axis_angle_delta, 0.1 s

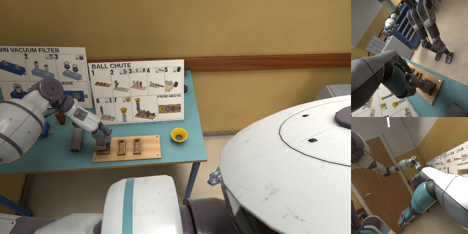R 184 -75 999, -52 79 -32, 70 61 37, 119, tips 21 -14 152, 30 130 154, 6 130 154. L 504 380 958, 20 -13 -97, 51 86 -2, 41, tips 21 -25 153, 30 -86 155, 6 -87 154. Base. Camera -41 171 1803, 57 -11 -81, -12 -99 5

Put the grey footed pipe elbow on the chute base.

right position: 0.0 0.0 0.0; thumb: 0.0 0.0 0.0; index: 0.0 0.0 0.0; middle: 0.0 0.0 0.0
left position: -0.2 0.1 -0.4; rotation: -0.98 -0.02 -0.20 1.6; gripper: 2.6; thumb: 0.2 -1.6 -0.3; index: 0.0 1.0 -0.2; middle: 0.0 0.4 -0.1
base: 0.0 0.0 0.0
